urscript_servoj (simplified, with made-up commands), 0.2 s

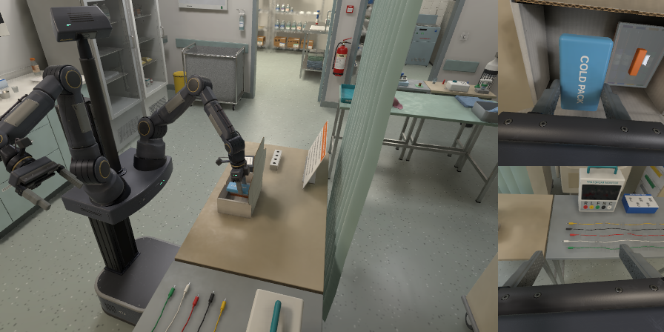R joints 73 -28 -13 117 52 76 68, 234 -447 1227, 85 3 -53, 11 -99 12, 110. L joints -6 47 4 87 -37 45 39, 563 140 928, 17 1 -99, -10 99 0, 57. Torso joints 563. Base. Camera 946 -900 1771, -27 79 -55, 94 34 3
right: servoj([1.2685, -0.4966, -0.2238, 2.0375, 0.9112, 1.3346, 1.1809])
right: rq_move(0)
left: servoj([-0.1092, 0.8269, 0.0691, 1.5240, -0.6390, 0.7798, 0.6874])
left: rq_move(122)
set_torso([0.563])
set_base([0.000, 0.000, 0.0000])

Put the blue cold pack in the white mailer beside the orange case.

right: servoj([1.2685, -0.4963, -0.2229, 2.0374, 0.9113, 1.3337, 1.1815])
left: servoj([-0.0999, 0.9008, 0.0406, 1.5161, -0.6590, 0.7191, 0.7023])
left: rq_move(87)
